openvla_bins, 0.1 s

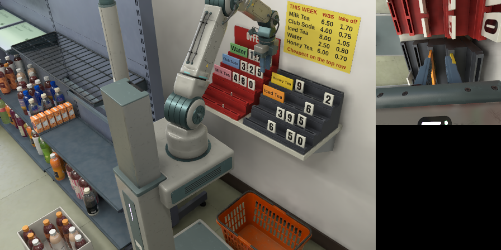R 338 -249 1671, 7 81 58, 74 -43 51, 25. Base. Camera 1016, -7 -81 -58

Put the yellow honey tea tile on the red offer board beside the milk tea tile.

141 131 124 128 128 128 57 128 128 128
